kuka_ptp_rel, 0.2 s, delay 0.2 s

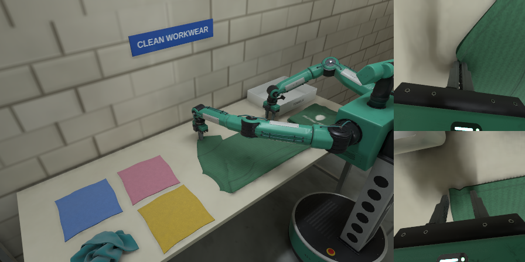R joints 108 1 -122 75 -62 65 -28, 630 59 27, -1 1 -100, -100 -1 0, 42. L joints 90 39 -104 31 102 -83 -99, 755 565 14, -1 0 -100, -100 0 1, 3. Torso joints 509. Base. Camera -368 1295 1025, 69 -43 -58, -56 -83 -5

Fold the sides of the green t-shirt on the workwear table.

R: PTP_REL {A1 -0.09, A2 0.04, A3 -0.12, A4 0.25, A5 -0.14, A6 -0.25, A7 0.18}
R: GRIP(43.5)
L: GRIP(5.2)
